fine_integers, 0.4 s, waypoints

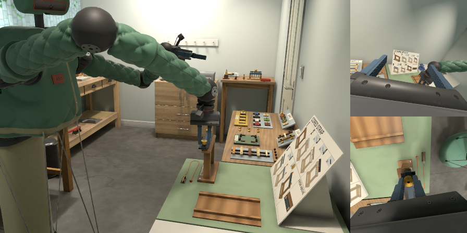R 812 -75 170, 0 0 -100, -99 -11 0, 23. L 719 244 477, 87 -49 -7, -47 -87 16, 110. Base. Camera 961 -1216 597, -22 94 -27, 97 23 1
81154,-7530,16973,23357,-21003,-21,2312,71894,24365,47664,19890,-3568,17771,11000,0,0,0

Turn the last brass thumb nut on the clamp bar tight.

81137,-7577,17022,20129,-24090,-21,3412,71900,24356,47672,19891,-3584,17779,11000,-10,17,1
